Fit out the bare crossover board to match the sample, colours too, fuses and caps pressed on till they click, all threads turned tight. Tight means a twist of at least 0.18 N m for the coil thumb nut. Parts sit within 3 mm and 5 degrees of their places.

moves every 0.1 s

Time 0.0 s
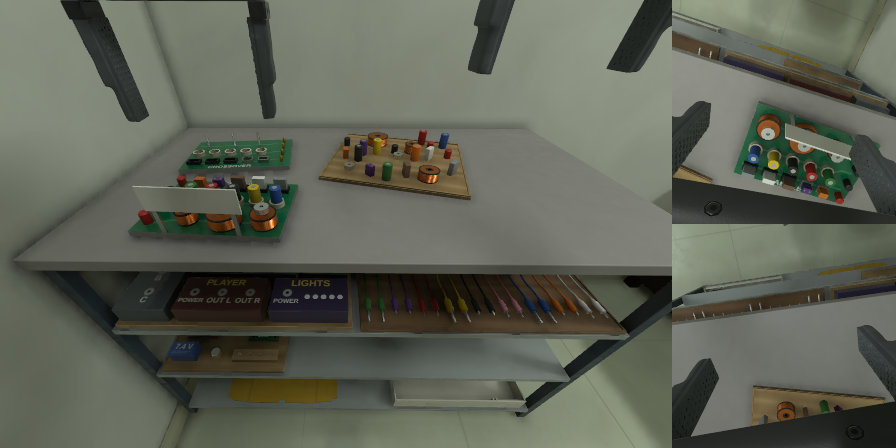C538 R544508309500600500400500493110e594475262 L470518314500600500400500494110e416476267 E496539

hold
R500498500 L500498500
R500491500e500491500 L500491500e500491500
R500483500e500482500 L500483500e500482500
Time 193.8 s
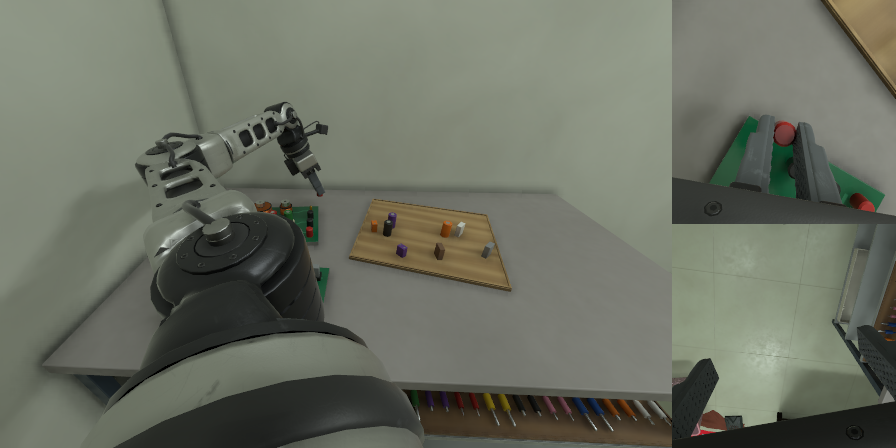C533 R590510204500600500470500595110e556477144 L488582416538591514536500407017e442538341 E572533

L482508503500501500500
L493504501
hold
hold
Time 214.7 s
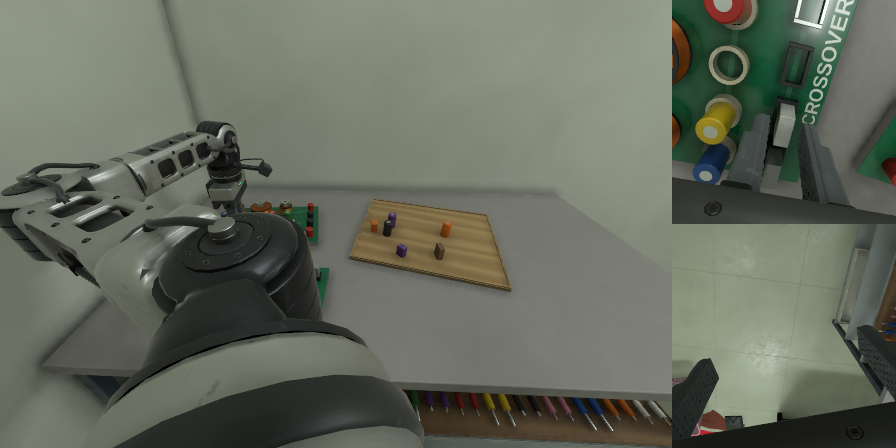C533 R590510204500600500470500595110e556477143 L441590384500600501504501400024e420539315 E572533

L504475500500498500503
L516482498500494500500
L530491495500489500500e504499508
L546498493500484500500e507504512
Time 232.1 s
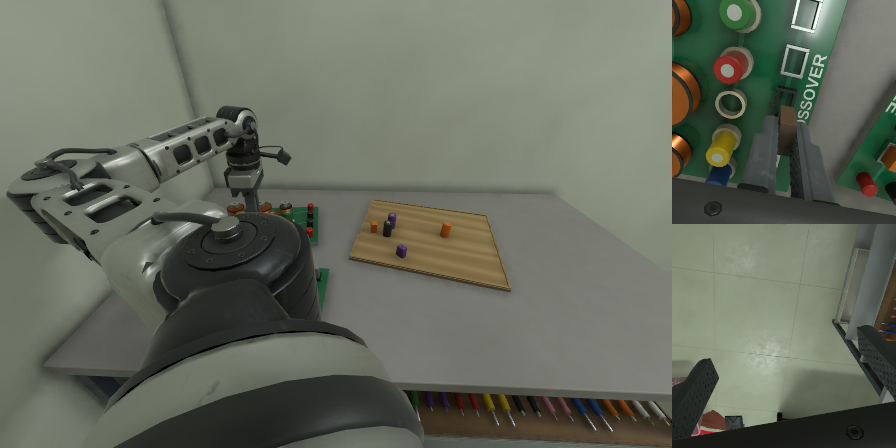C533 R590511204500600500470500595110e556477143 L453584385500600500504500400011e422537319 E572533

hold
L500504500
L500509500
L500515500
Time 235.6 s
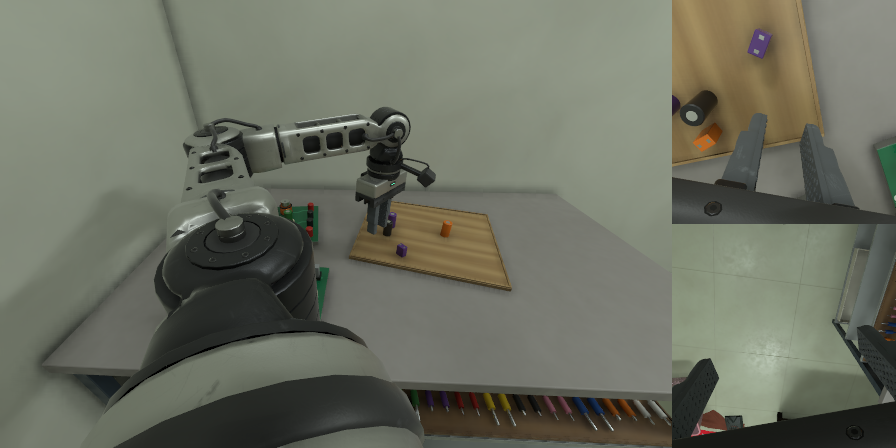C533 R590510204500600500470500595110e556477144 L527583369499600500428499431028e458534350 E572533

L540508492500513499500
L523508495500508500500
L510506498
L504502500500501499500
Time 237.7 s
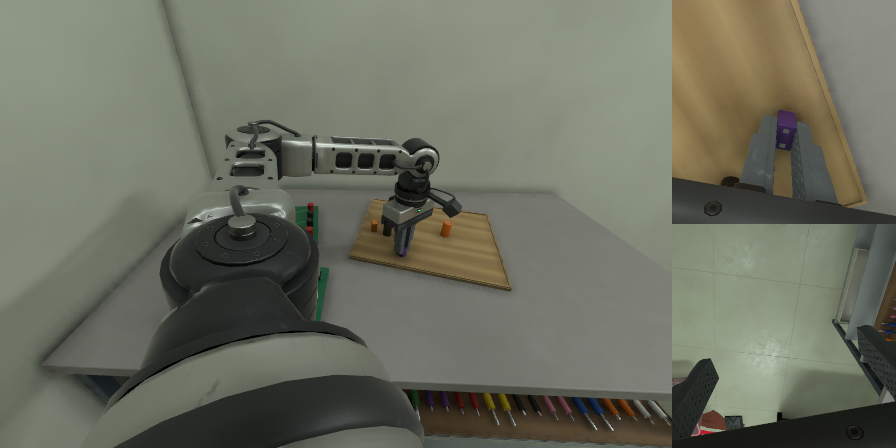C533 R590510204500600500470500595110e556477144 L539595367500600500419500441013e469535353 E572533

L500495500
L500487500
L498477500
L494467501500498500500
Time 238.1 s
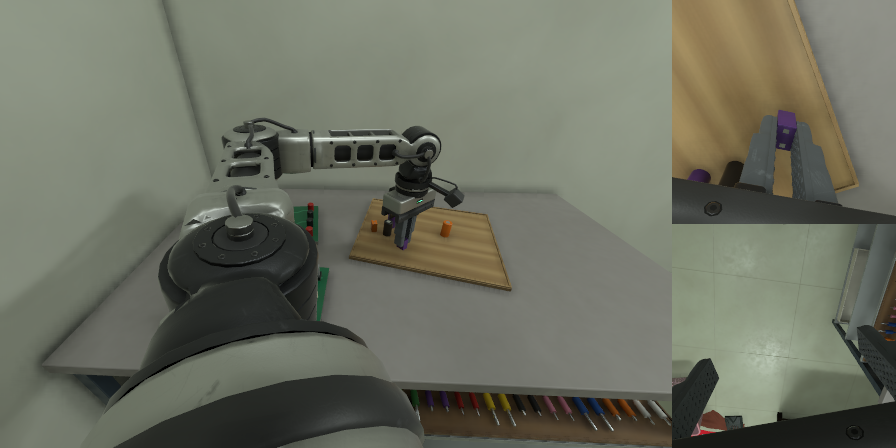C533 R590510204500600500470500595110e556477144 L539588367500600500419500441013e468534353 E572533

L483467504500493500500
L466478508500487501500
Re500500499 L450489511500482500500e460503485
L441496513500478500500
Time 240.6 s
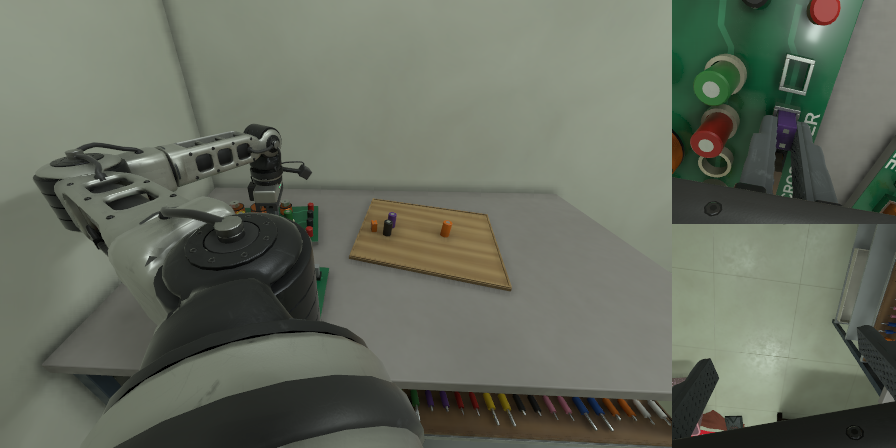C533 R590510204500600500470500595110e556477144 L463593385500600500504500400013e425536324 E572533

L500512500
L500511500
hold
L500507500500500500500
hold
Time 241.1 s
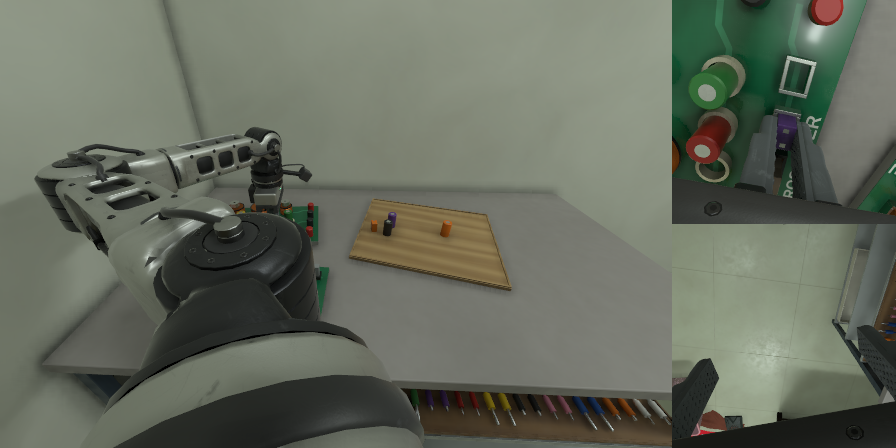C533 R590510204500600500470500595110e556477144 L463594386500600501504501400013e425536324 E572533

hold
L500504500
L500501500499500500513
hold
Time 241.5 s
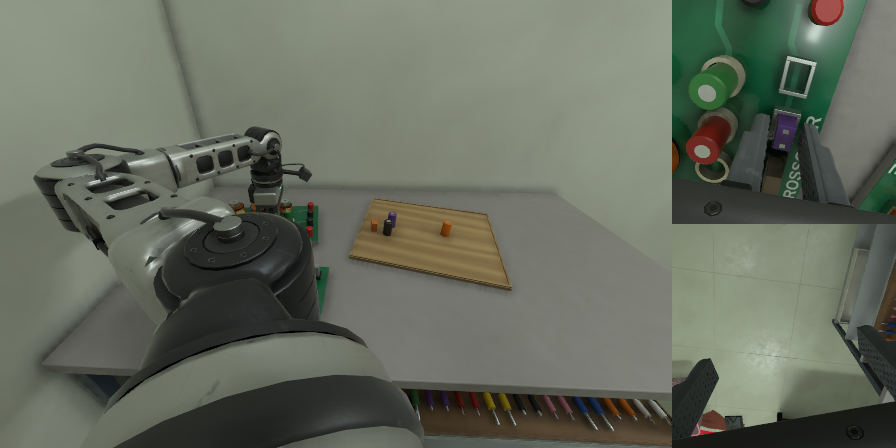C533 R590510204500600500470500595110e556477144 L463594385500600500504500400026e425536324 E572533

hold
L500499499
L500498499
L500492500
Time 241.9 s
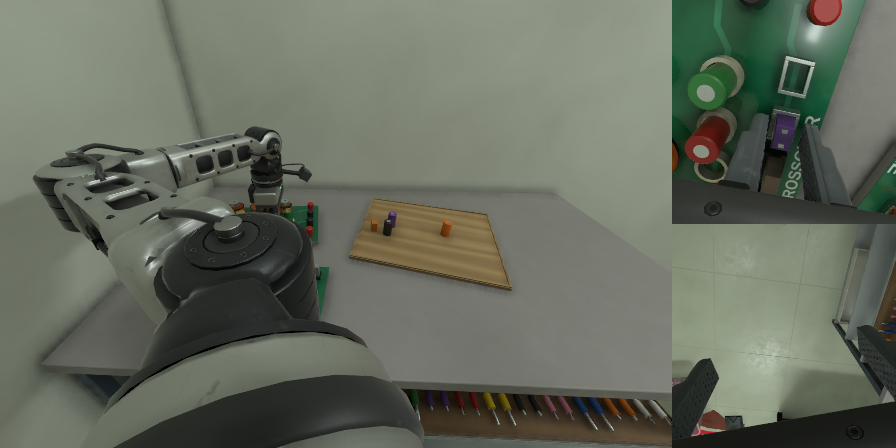C533 R590510204500600500470500595110e556477144 L463593385500600500504500400026e425536324 E572533

L500485500
L500477500
L503474500500500500503
L512481501500502500500e503497506
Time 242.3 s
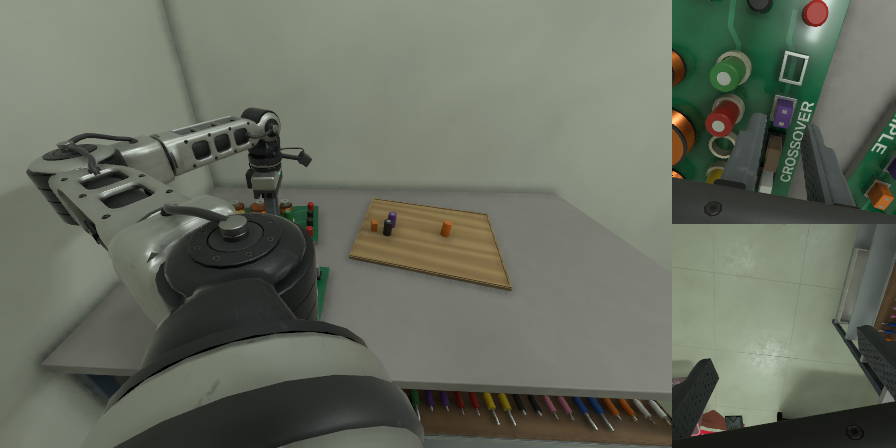C533 R590510204500600500470500595110e556477144 L464584385500600500504500400029e425534324 E572533

L524490501500504500500e509501512
L540496502500507500500e516501520
L552499503500509500500e523500526
L559500503500510500500e529499530
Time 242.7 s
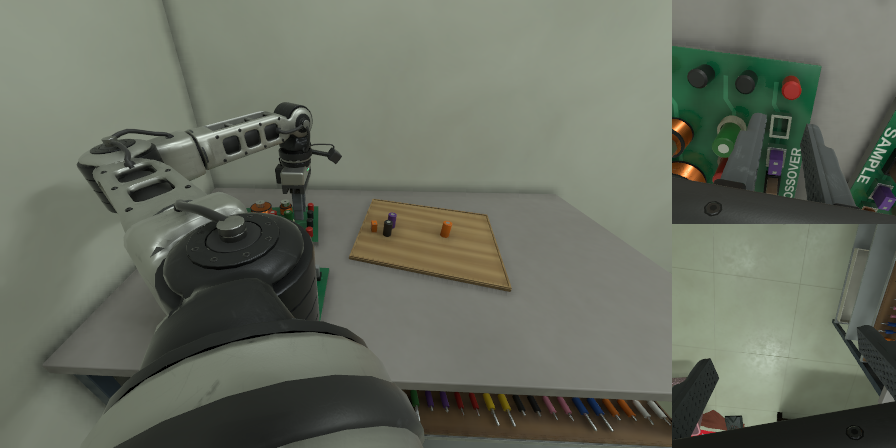C533 R590510204500600500470500595110e556477144 L483583386500600500493500400029e432534332 E572533

L561501503500510500500e533499530
L561501502500510500500e537499529
L561500502500510500500e540500527
L561500503500510499500
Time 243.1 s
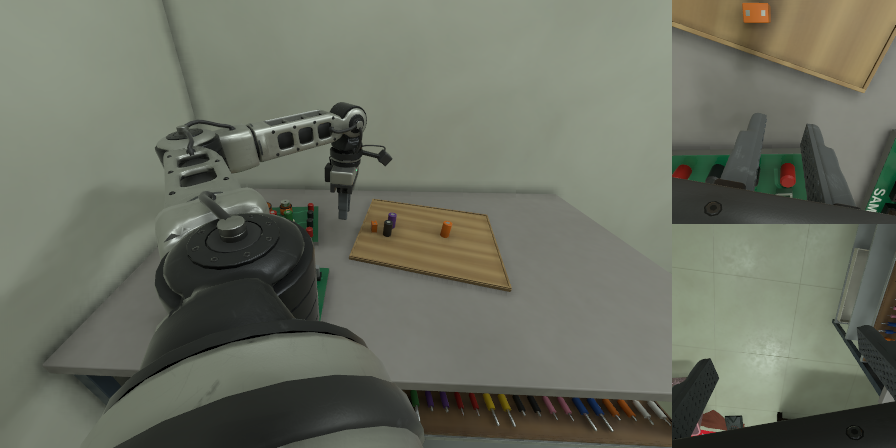C533 R590510204500600500470500595110e556477143 L510583387499600500477500403029e448534345 E572533

L560501503500511499500
L555504502500510500500
L547508502501508500500
L531508502501505499500
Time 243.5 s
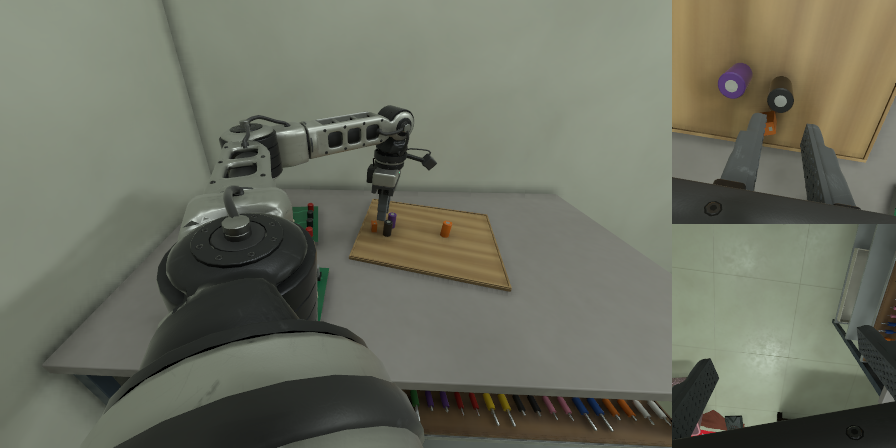C533 R590510204500600500470500595110e556477143 L532585387499600500464500407029e467534353 E572533

L516507501
L506504500500501500500
hold
hold
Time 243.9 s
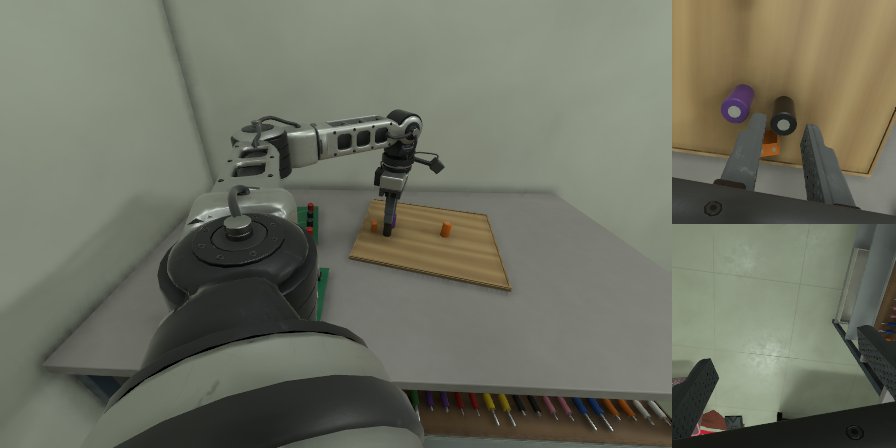C533 R590510204500600500470500595110e556477144 L535586387499600500463500407029e471534354 E572533

hold
hold
L499504501
L499509501
L499514501
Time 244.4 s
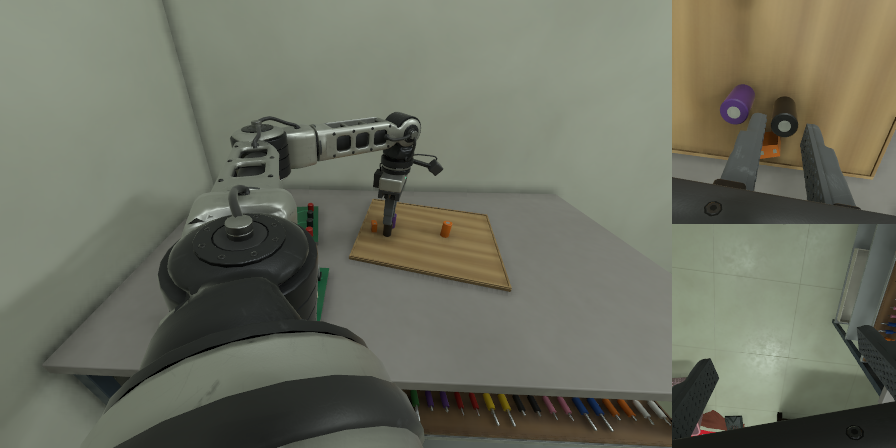C533 R590510204500600500470500595110e556477144 L535588388499600500463500407029e471534354 E572533

L500515500
L500511500
L500506500
hold
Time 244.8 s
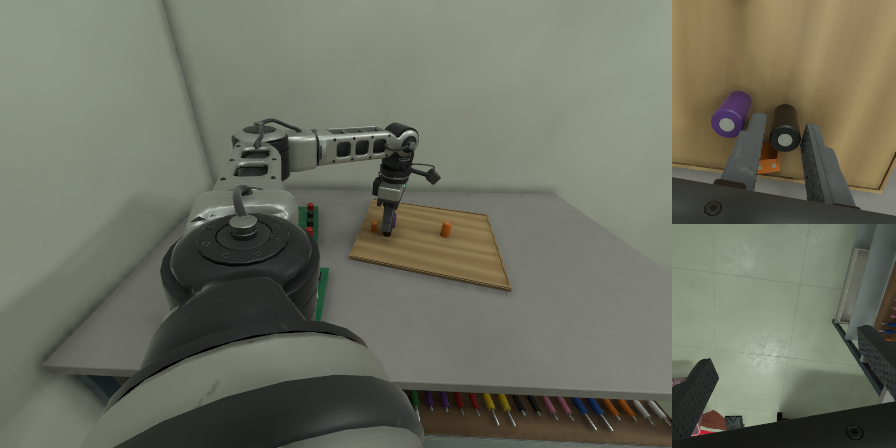C533 R590510204500600500470500595110e556477144 L535593388499600500463500407029e471535354 E572533

L500501500
hold
hold
L500500500500500499471
hold
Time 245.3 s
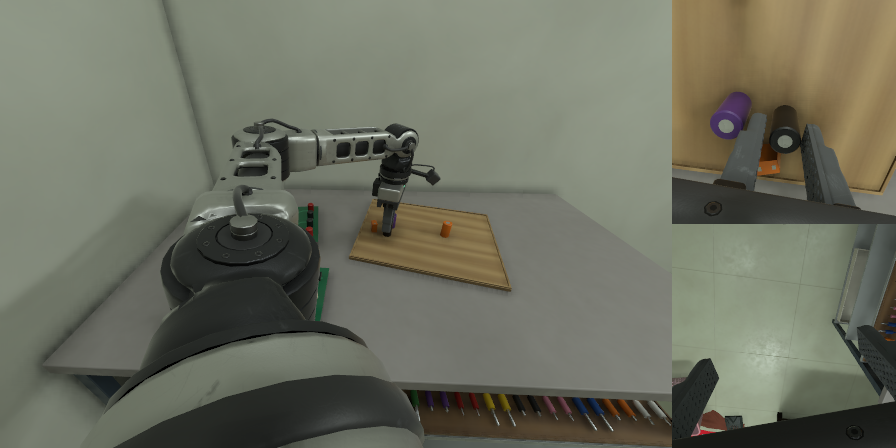C533 R590510204500600500470500595110e556477144 L535593388500600500463500407029e471535354 E572533

L500500500500500500500
hold
L500498500
L500491500
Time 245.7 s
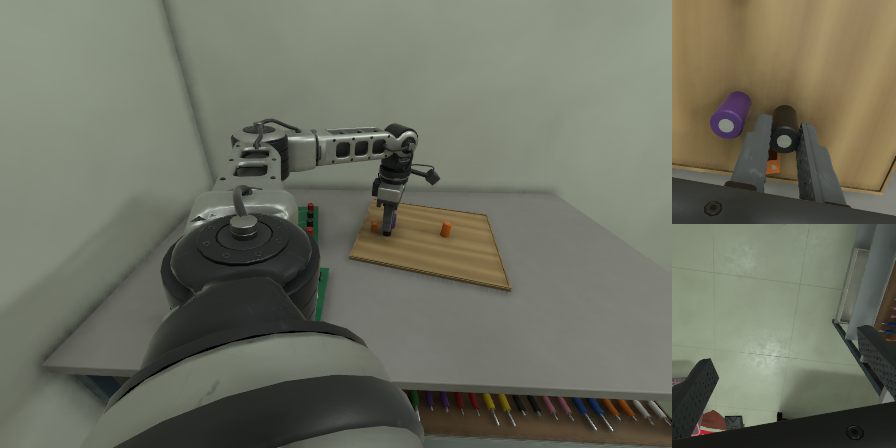C533 R590510204500600500470500595110e556477144 L535593388500600500463500407021e471535353 E572533

L500482500
L499471500
L497465500
L488472501500498500500
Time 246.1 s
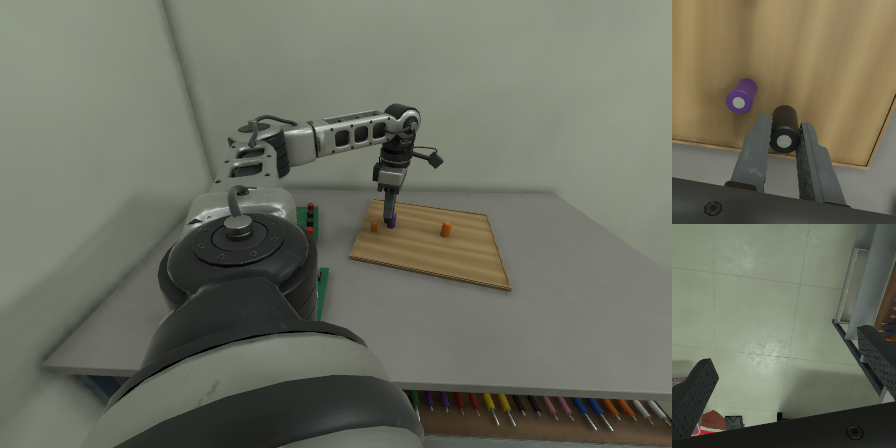C533 R590510204500600500470500595110e556477144 L534582388500600500463500407021e470534353 E572533

L476484502500496500500
L458493504500494500500
L444498506500492500500e458501486
L436500506500491500500e456503482
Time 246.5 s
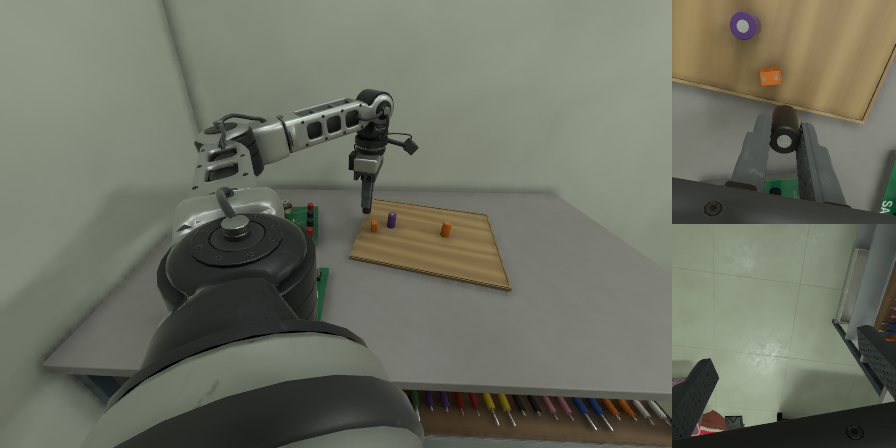C533 R590510204500600500470500595110e556477144 L517577390500600501472501404021e457533349 E572533

L434501506499491500500e459503480
L434501507499491501500e462502477
L434500507500491501500e466502477
L434500507500491500500e471503476
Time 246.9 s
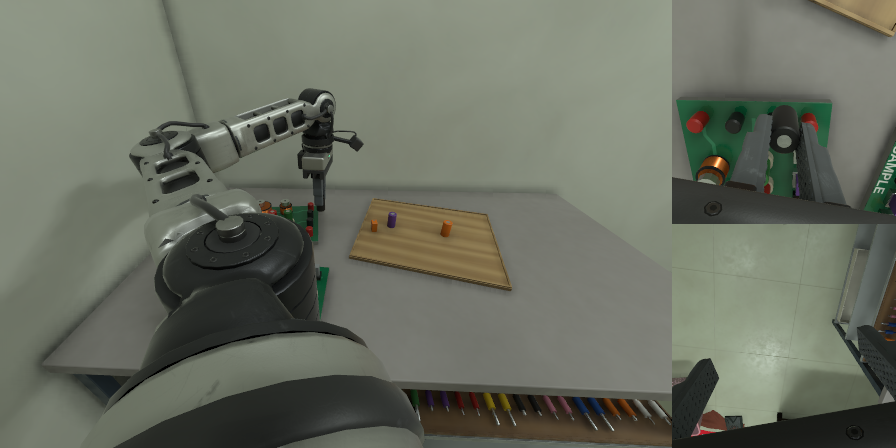C533 R590510204500600500470500595110e556477144 L492577392500600500483500401021e440534340 E572533

L434500506500490500500e474503477
L435500506500490501500e479501480
L437501507500491501500e484501483
L448504506500493500500
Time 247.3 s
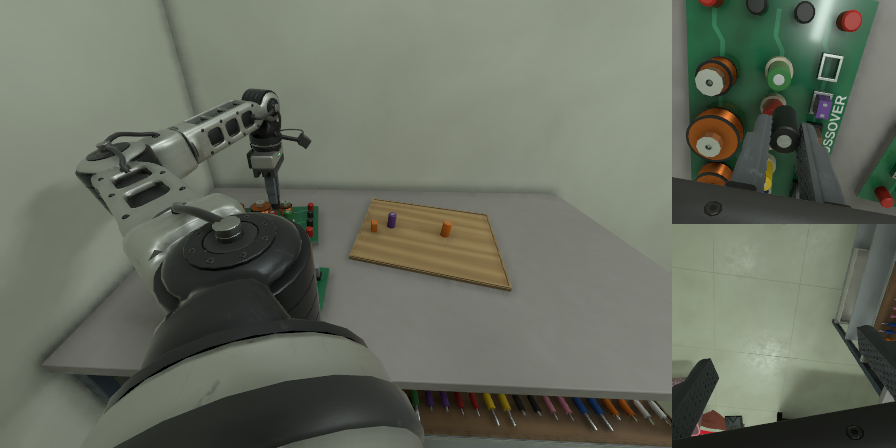C533 R590510204500600500470500595110e556477144 L460578396500600500499500400021e431535331 E572533

L462508504500495500500
L479509502
L493508501500499501500
L499505500
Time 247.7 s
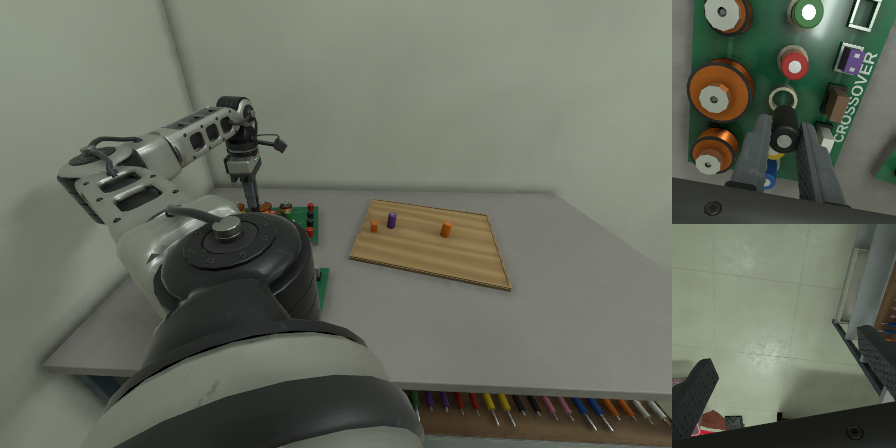C533 R590510204500600500470500595110e556477144 L449581397500600500504500400021e429536328 E572533

hold
hold
hold
L501504501
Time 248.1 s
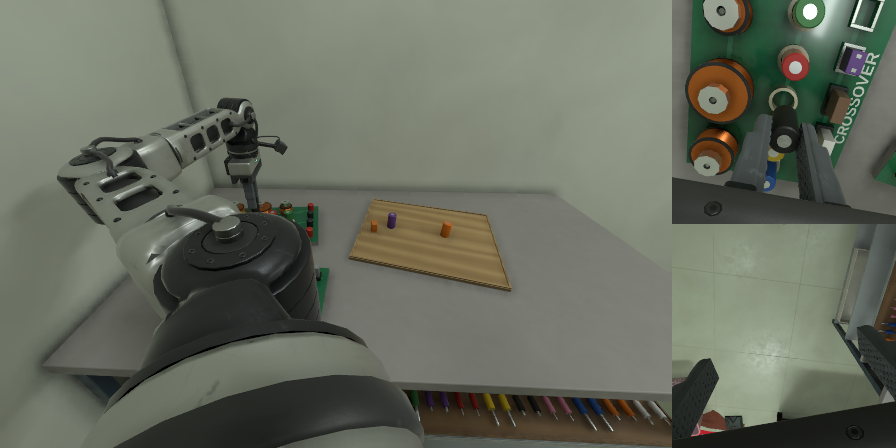C533 R590510204500600500470500595110e556477144 L449582397500600500504500400021e428536328 E572533

L501509501
L501515501
L501519501
L500518500
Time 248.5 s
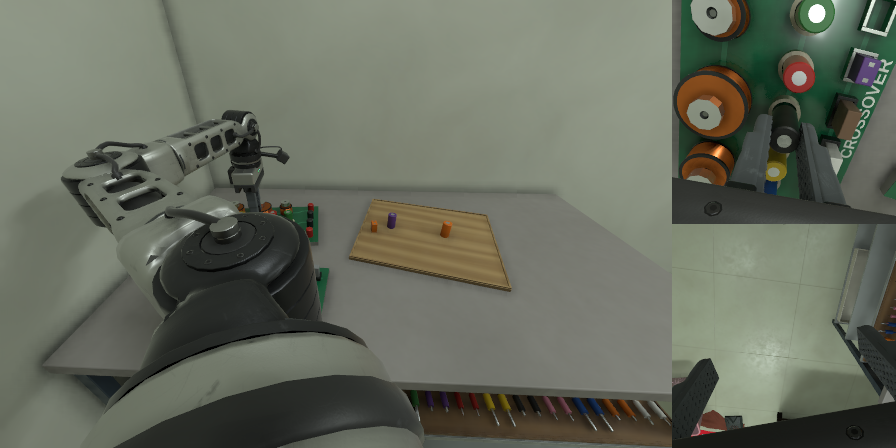C533 R590510204500600500470500595110e556477143 L449589397500600500504500400021e429537328 E572533

L500514500e499507497
L500508500
L500504500
hold
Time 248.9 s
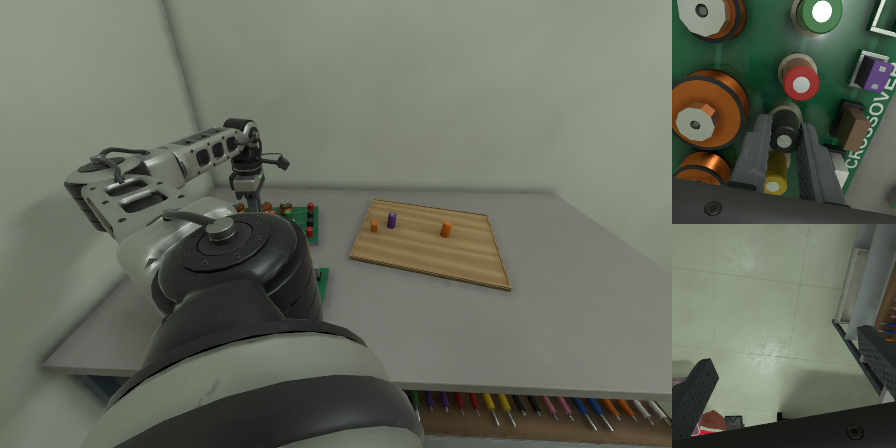C533 R590510204500600500470500595110e556477144 L449592397500600500504500400021e429539328 E572533

hold
hold
L500500500500500500512
hold
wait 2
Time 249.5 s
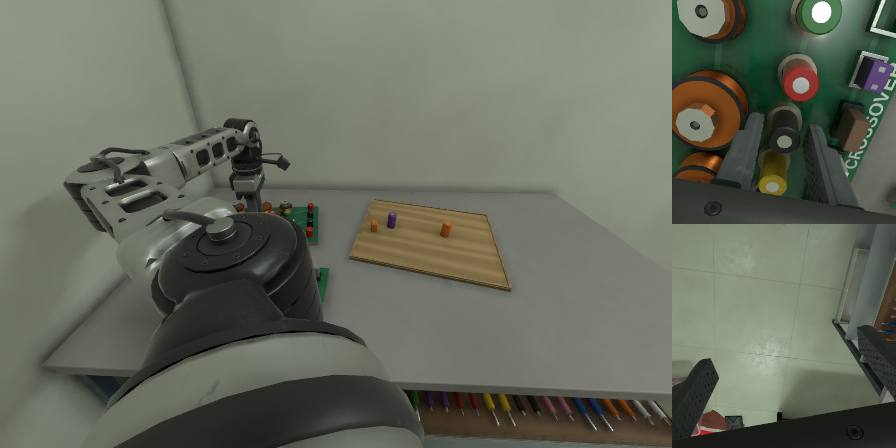C533 R590510204500600500470500595110e556477144 L449592397500600500504500400033e429539328 E572533

L500496500
L500489500
L502482500
L504478500500498500500
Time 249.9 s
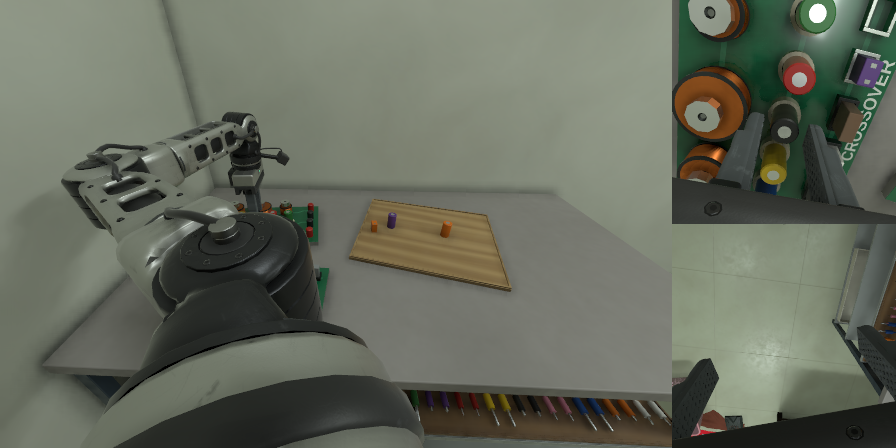C533 R590510204500600500470500595110e556477144 L449589397500600500504500400033e429537328 E572533

L513482499500493500493
L528491499500486500500e506502506
L544497499500479500500
L555499498500472500500
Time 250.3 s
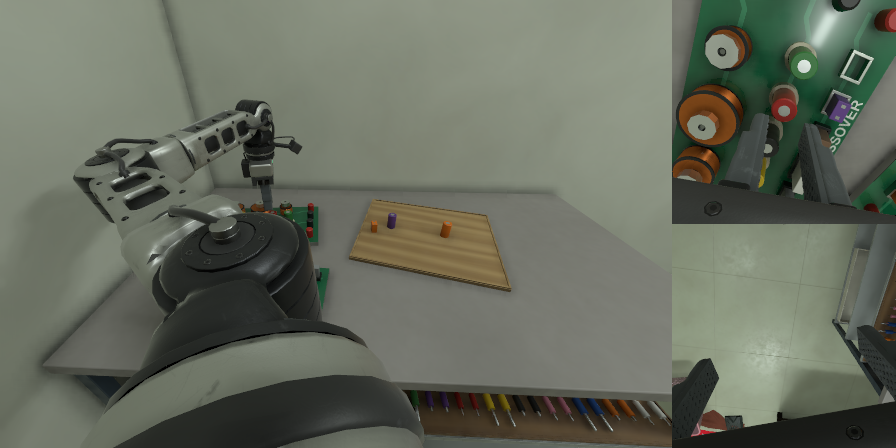C533 R590511204500600500470500595110e556477143 L461583397500600500524500403026e431537331 E572533

L561500497500469500500
L563500497500468499500e524500522
L563500497500467499500e528501523
L563500497500467500500e531499522
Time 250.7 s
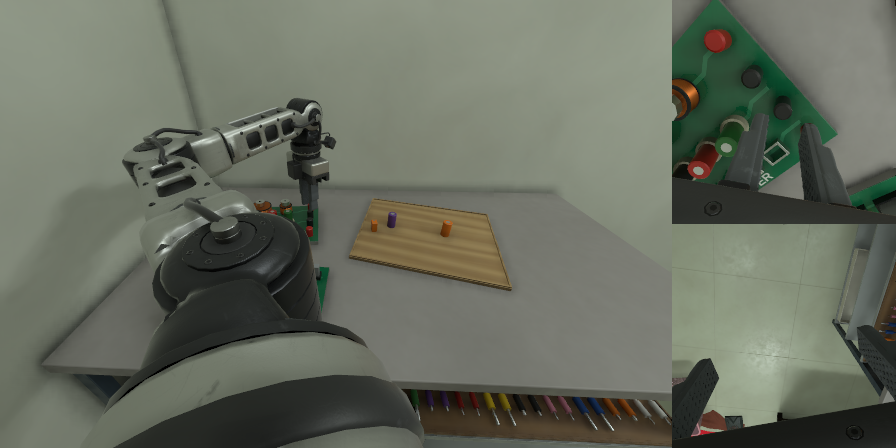C533 R590510204500600500470500595110e556477144 L488582395500600500566500425026e442536341 E572533

L563500497500467500500e535497522
L563500497501467499500
L560502498501469499500
L555506498500472499500
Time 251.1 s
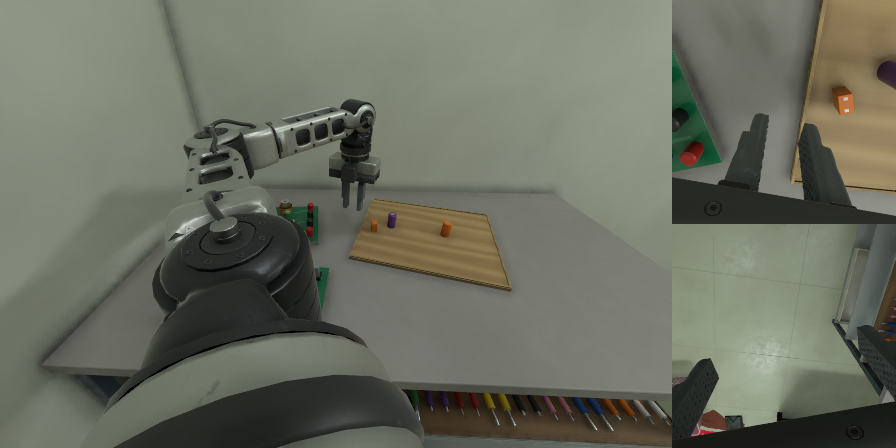C533 R590510204500600500470500595110e556477144 L515583394500600501593500464026e458534350 E572533

L542509498500478499500
L524508499500487500500
L510505500500494500500
L503502500
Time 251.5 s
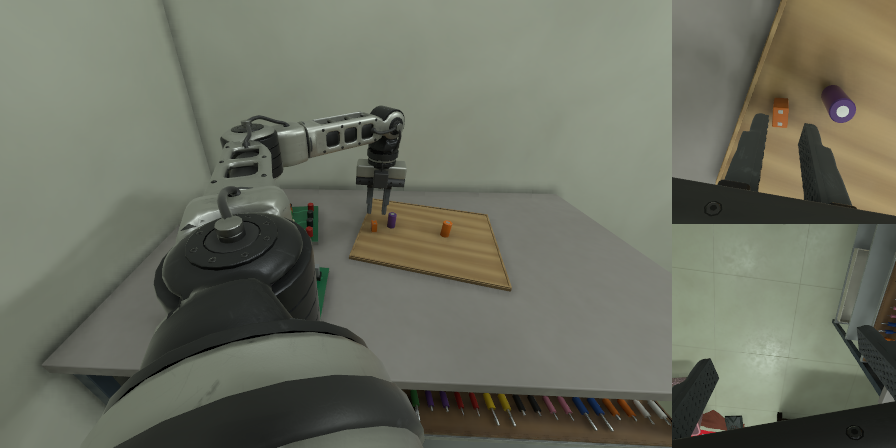C533 R590510204500600500470500595110e556477144 L528586393500600500599500486026e468534353 E572533

hold
L500500500
hold
L500501500500499500503
L499502499500495500500
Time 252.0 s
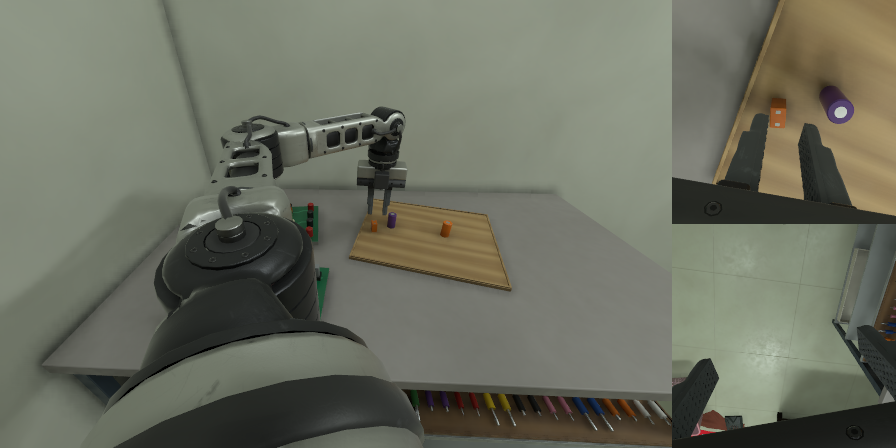C533 R590510204500600500470500595110e556477144 L528586393500600500599500486026e468534353 E572533

L498508498500491500500
L497515498500488500500
L497519499500489500500
L498518499500494500500
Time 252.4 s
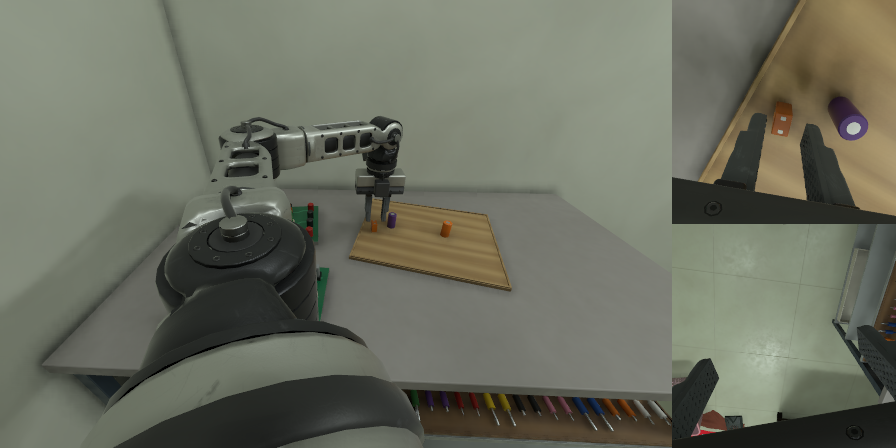C533 R590510204500600500470500595110e556477144 L527592392500600500600500502029e467534353 E572533

L499513499
L500507500
L500503500
hold
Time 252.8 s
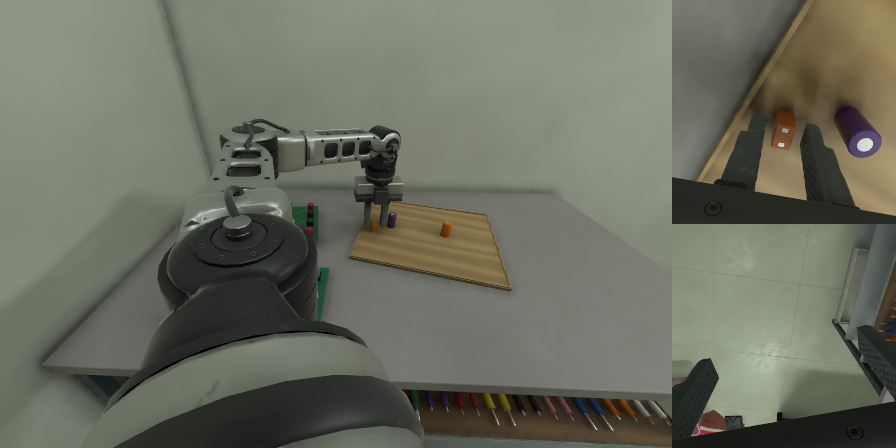C533 R590510204500600500470500595110e556477144 L527595392500600500600500504029e467534353 E572533

hold
hold
L500500500500500500472
hold
hold
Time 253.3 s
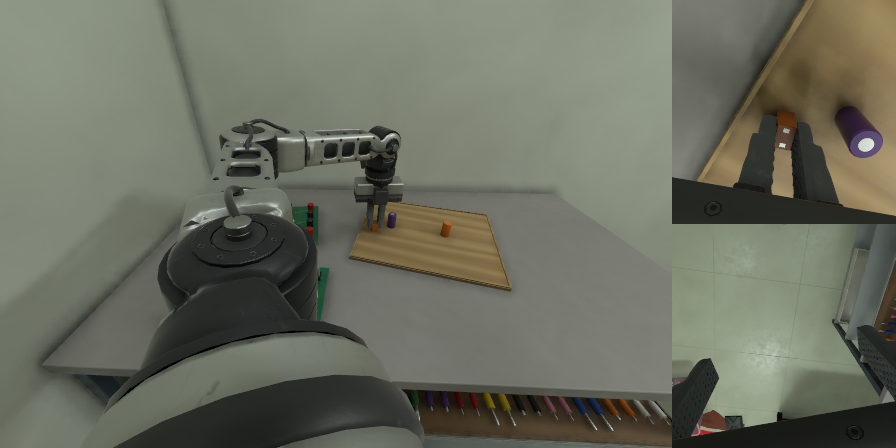C533 R590510204500600500470500595110e556477144 L527596392500600500600500504013e467534353 E572533

hold
L500495500
L500487500
L500477500
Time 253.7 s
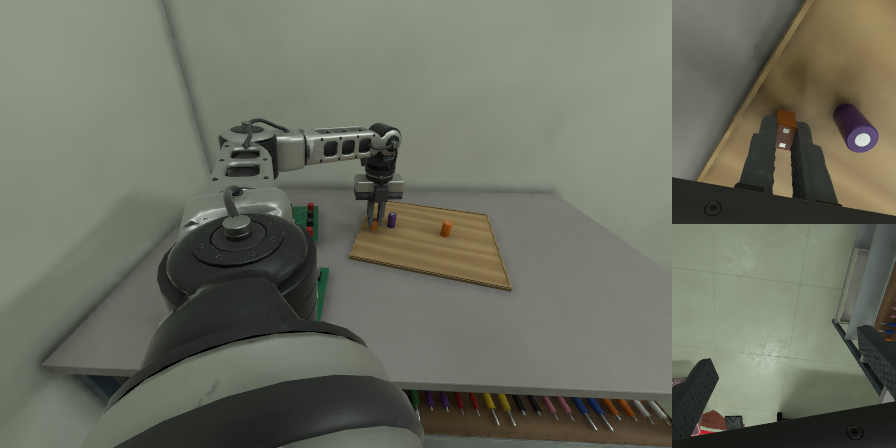C533 R590510204500600500470500595110e556477144 L527593392500600500600500504013e466534352 E572533

L500467500
L493468499500505500500
L483478498500514500500
L468489496500526500500
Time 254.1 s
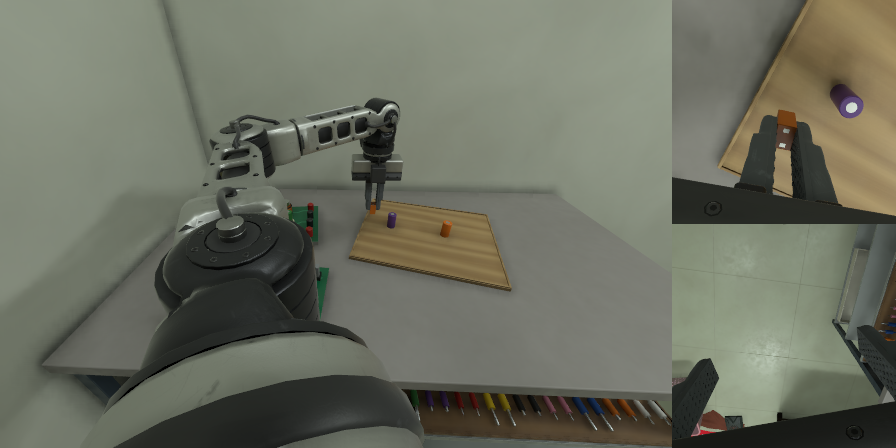C533 R590510204500600500470500595110e556477144 L523581392500600501600500494013e463534352 E572533

Re501500500 L453496494500539501500e462506485
L443499492499548501500
L439501492499552500500
L437501492500553501500e457505471
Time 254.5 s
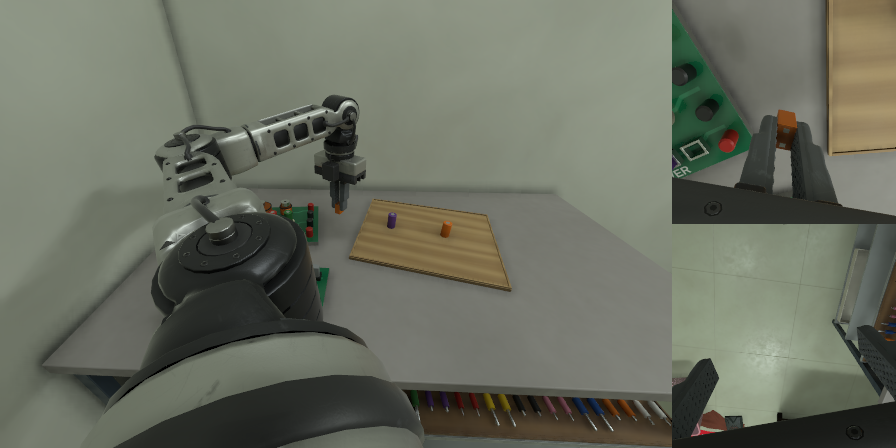C533 R590510204500600500470500595110e556477143 L500580389501600500574500433013e445536343 E572533

L438500491500553501500e462505470
L446502492499547501500e470505473
L458506495499537500500e477504476
L472509497500524500500e487503486
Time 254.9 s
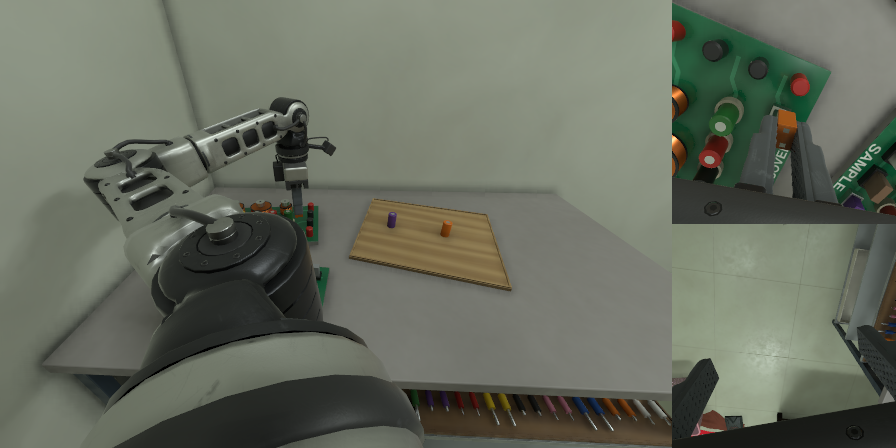C533 R590510204500600500470500595110e556477144 L479580386500600500521500402013e431538331 E572533

L487509498500512501500
L497507499
hold
hold
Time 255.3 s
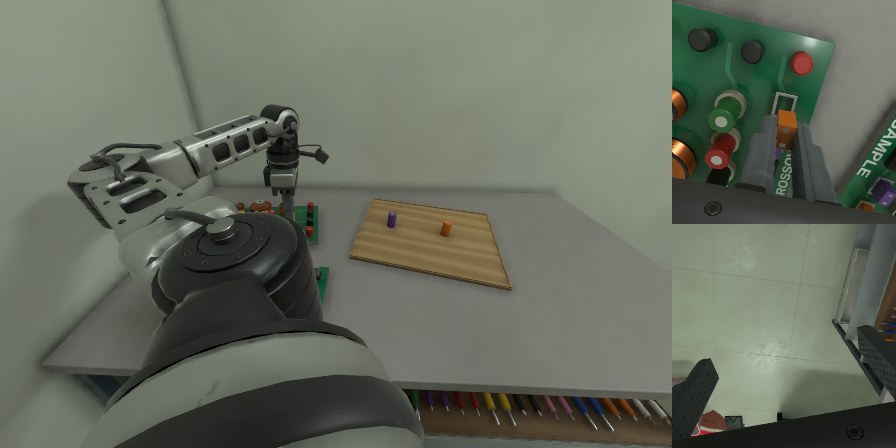C533 R590510204500600500470500595110e556477144 L473583386500600500504500400013e429538329 E572533

hold
L500502500
L499506500
L499513500
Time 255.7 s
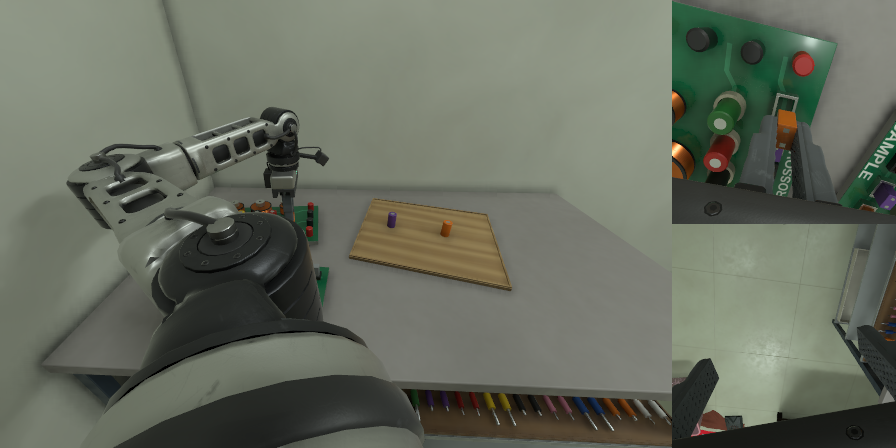C533 R590510204500600500470500595110e556477144 L473585386500600500505500400013e429538329 E572533

L499518500
L500519500
L500518500
L500514500
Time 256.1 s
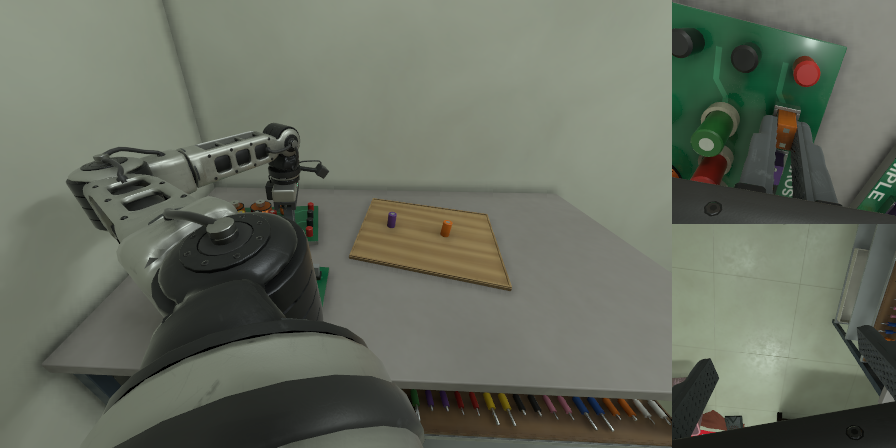C533 R590510204500600500470500595110e556477144 L473593386500600500505500400013e429539329 E572533

L500512500e500506499
L500511500e500506499
Le501502501
hold
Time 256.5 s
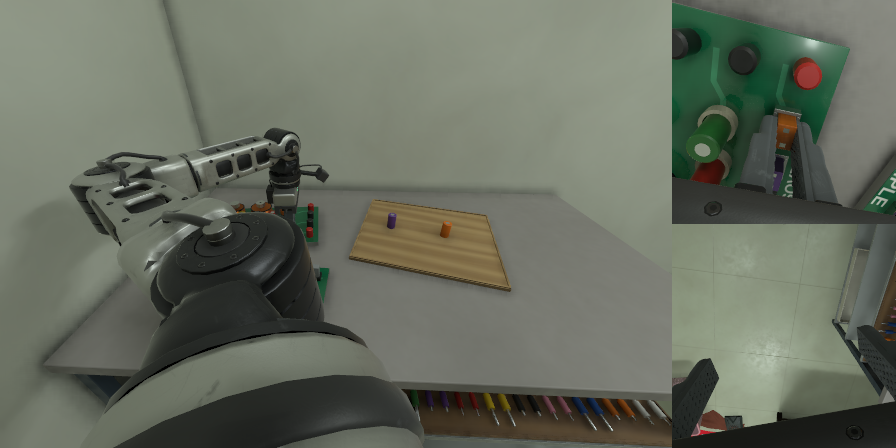C533 R590511204500600500470500595110e556477144 L473594386500600501505501400013e429540329 E572533

hold
hold
L500504500
L500501500500500500513
L500500500
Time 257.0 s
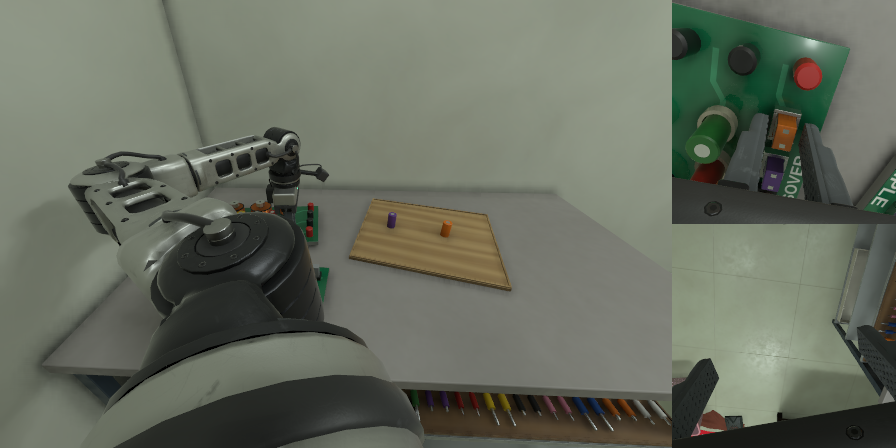C533 R590510204500600500470500595110e556477143 L473594386500600500505500400026e429540328 E572533

hold
hold
L500498500
L500491500
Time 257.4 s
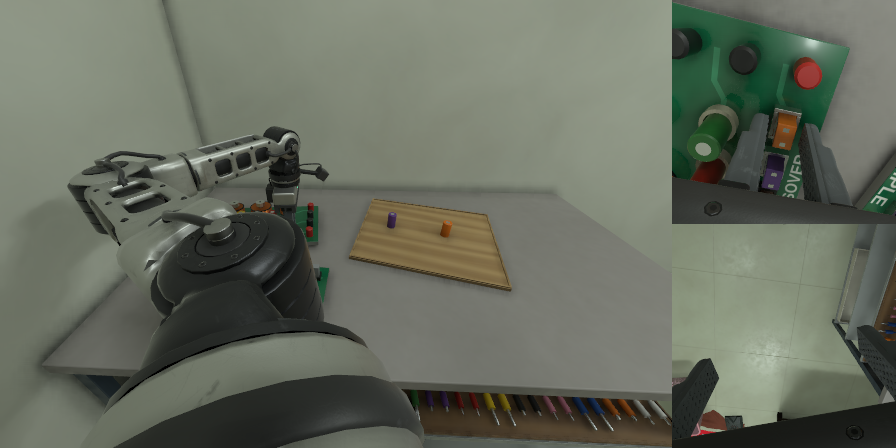C533 R590510204500600500470500595110e556477144 L473593386500600501505501400026e429540328 E572533

L500480500
L500462500
L499448500500500500540e502482504
Re500500499 L501445500499500500540e504470504
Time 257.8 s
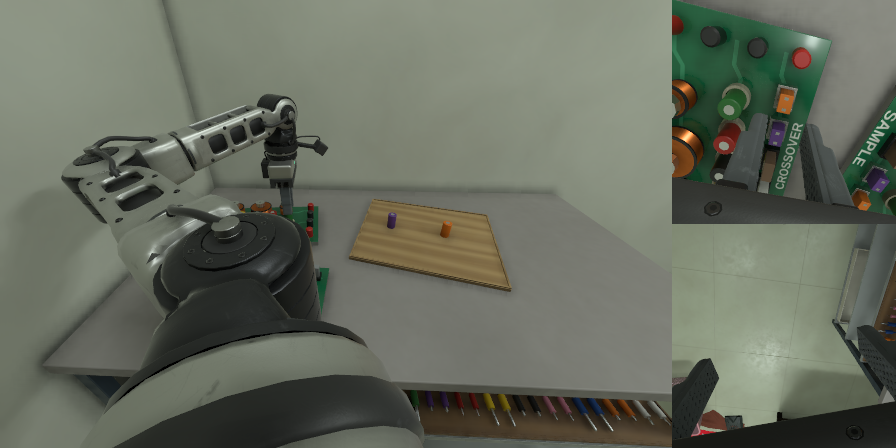C533 R590510204500600500470500595110e556477143 L473579386500600501505501400028e429536329 E572533

L504449501499500500540e506465505
L514462504500500500522e511467508
L524476508e517473513
L533489511e522483518
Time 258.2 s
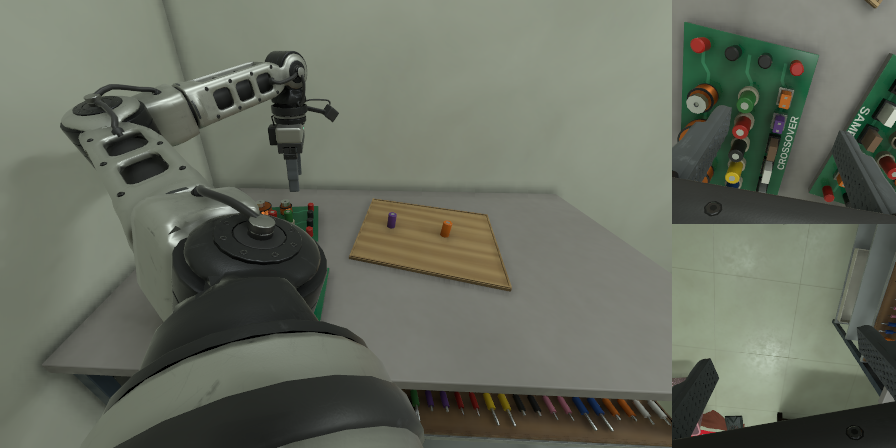C533 R590510204500600500470500595110e556477144 L481561388500600500505500400081e434522333 E572533

L539496512
L541499512
L540500512
L535501512
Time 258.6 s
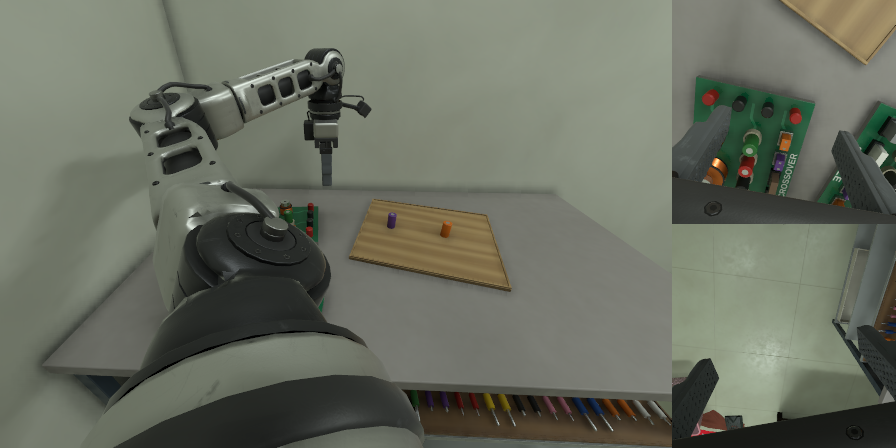C533 R590510204500600500470500595110e556477143 L498561393500600500505500400081e446522343 E572533

L529500510
L519500506
L510500503
hold
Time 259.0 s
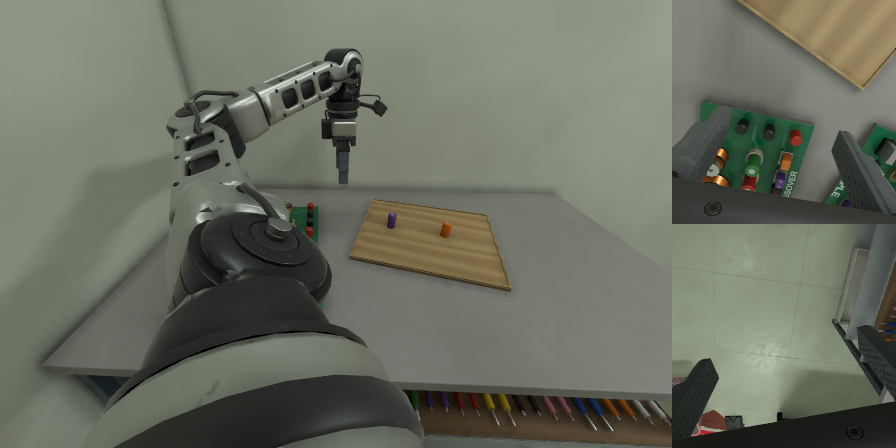C533 R590510204500600500470500595110e556477143 L505561395500600500505500400081e454525347 E572533

hold
L500500500
hold
hold
